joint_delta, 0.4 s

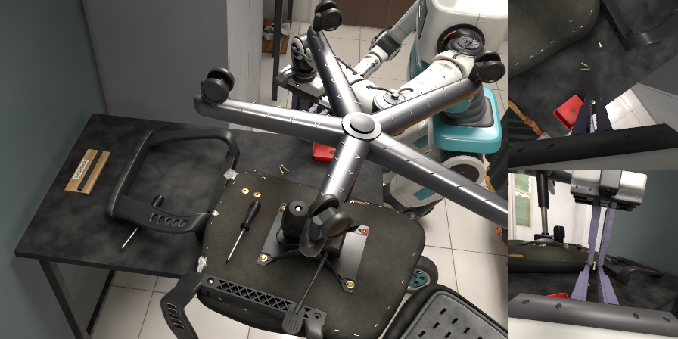R joints 28 0 -69 82 -36 -5 -118, 435 287 828, 44 90 0, 90 -44 0, 18. L joints 91 60 -89 108 91 -92 111, 438 292 857, 0 0 -100, 90 -44 0, 11. Torso joints 278. Base. Camera 338 1448 1845, 13 -69 -72, -98 -21 2

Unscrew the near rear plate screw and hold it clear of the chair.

R500500500500500500500482 L499500500501499501501496
